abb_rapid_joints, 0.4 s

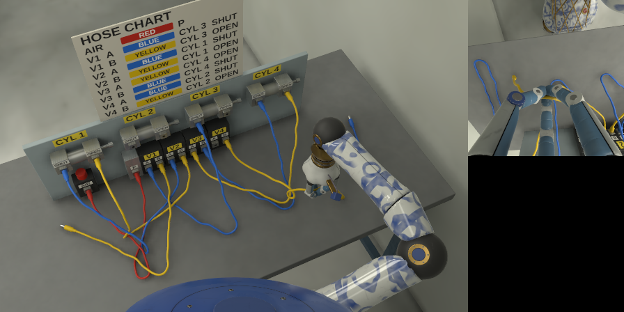R joints -76 -59 -75 109 -56 92 -42, 349 -255 181, 0 0 -100, 61 79 0, 0, tips 0 -6 147, 6 2 147, -4 4 147. Torso joints 508. Base. Camera -221 230 1387, 52 -23 -82, -42 -91 -1
MoveAbsJ [-76.3,-59.2,-74.9,109.4,-56.2,92.5,-41.9], vmax, fine, tool0;
g_MoveTo 0.0;
Set_thumb [0.0,-5.7,147.1];
Set_index [5.7,2.4,147.3];
Set_middle [-4.2,3.8,147.3];
Set_torso [507.8];
Set_base [0.0,0.0,0.0];

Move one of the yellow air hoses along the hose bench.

MoveAbsJ [-75.2,-62.1,-76.6,118.5,-59.2,87.6,-37.8], vmax, fine, tool0;
g_MoveTo 37.1;
Set_thumb [0.0,20.1,129.5];
Set_index [-24.9,-14.5,119.7];
Set_middle [26.7,-15.8,118.9];
